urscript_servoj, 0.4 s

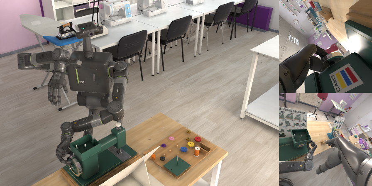R joints 122 13 -83 81 -98 94 -113, 505 7 460, 0 0 -100, 100 0 0, 96, tips 15 -12 123, 21 106 124, 4 106 125, -13 107 122, -28 104 102. L joints 71 8 -91 71 -13 -78 10, 671 76 170, 61 78 -12, -78 62 7, 4, tips 17 -38 123, 27 -58 126, 7 -56 126, -10 -43 56, -22 -42 51. Torso joints 295. Base. Camera 1722 621 1280, -84 -14 -52, -16 99 -1
servoj([2.1293, 0.2265, -1.4410, 1.4094, -1.7075, 1.6485, -1.9694]) # right
rq_move(0) # right
set_thumb([0.015, -0.012, 0.123]) # right
set_index([0.021, 0.106, 0.124]) # right
set_middle([0.004, 0.106, 0.125]) # right
set_ring([-0.013, 0.107, 0.122]) # right
set_little([-0.028, 0.104, 0.102]) # right
servoj([1.2416, 0.1453, -1.5883, 1.2445, -0.2262, -1.3680, 0.1766]) # left
rq_move(245) # left
set_thumb([0.017, -0.038, 0.123]) # left
set_index([0.027, -0.058, 0.126]) # left
set_middle([0.007, -0.056, 0.126]) # left
set_ring([-0.010, -0.043, 0.056]) # left
set_little([-0.022, -0.042, 0.051]) # left
set_torso([0.295])
set_base([0.000, 0.000, 0.0000])

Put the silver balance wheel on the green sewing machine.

servoj([2.1306, 0.2250, -1.4407, 1.4100, -1.7072, 1.6497, -1.9678]) # right
servoj([1.2396, 0.1522, -1.5890, 1.2542, -0.2254, -1.3735, 0.1767]) # left
rq_move(161) # left
set_thumb([0.015, -0.016, 0.124]) # left
set_index([0.024, -0.066, 0.125]) # left
set_middle([0.006, -0.067, 0.125]) # left
set_ring([-0.010, -0.041, 0.061]) # left
set_little([-0.021, -0.040, 0.056]) # left
set_base([0.000, 0.000, -0.0003])
